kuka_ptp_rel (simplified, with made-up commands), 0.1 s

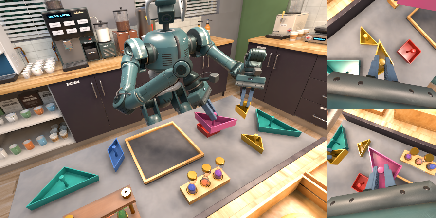R joints 62 31 -41 99 -121 91 12, 570 -129 187, 46 32 -83, 58 -82 1, 15. L joints 56 21 -36 93 -120 98 -13, 545 83 145, 25 -42 -88, -86 -51 0, 14. Torso joints 359. Base. Camera 941 -520 561, -75 38 -54, 49 87 -8

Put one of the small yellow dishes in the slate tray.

R: PTP_REL {A1 0.05, A2 -0.05, A3 -0.04, A4 0.10, A5 -0.05, A6 0.09, A7 0.12}
R: GRIP(0.0)
L: PTP_REL {A1 -0.07, A2 0.10, A3 0.08, A4 0.16, A5 0.06, A6 0.01, A7 0.01}
L: GRIP(0.0)
SET_base({forward -3.8, left -10.1, turn_left -1.27})
